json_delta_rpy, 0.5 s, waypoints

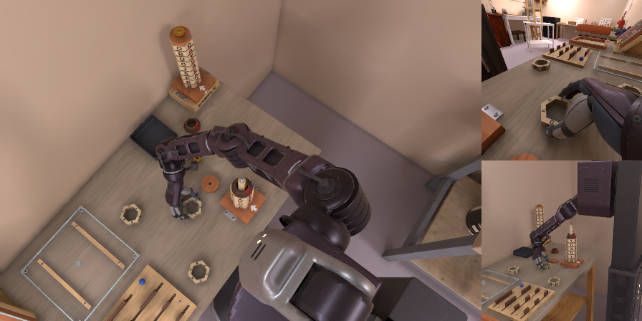R 375 -37 17, -57 -8 -82, -14 99 0, 56, tips 12 5 104, 20 74 106, 5 73 105, -8 34 55, -18 33 50. Base. Camera 126 27 1083, 20 -25 -95, -79 -61 0

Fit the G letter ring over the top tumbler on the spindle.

{"arm": {"position": {"x": 0.1, "y": 0.0, "z": 16.7}, "grip": 0.48, "thumb": {"thumb_x": 0.4, "thumb_y": 16.1, "thumb_z": -1.1}, "index": {"index_x": 0.0, "index_y": -5.5, "index_z": 0.0}, "middle": {"middle_x": 0.0, "middle_y": -6.7, "middle_z": -0.9}, "ring": {"ring_x": 0.0, "ring_y": 0.1, "ring_z": -2.8}, "little": {"little_x": 1.0, "little_y": 0.0, "little_z": -1.8}}, "base": {"forward": 0.1, "left": 0.1, "turn_left": 0.0}}
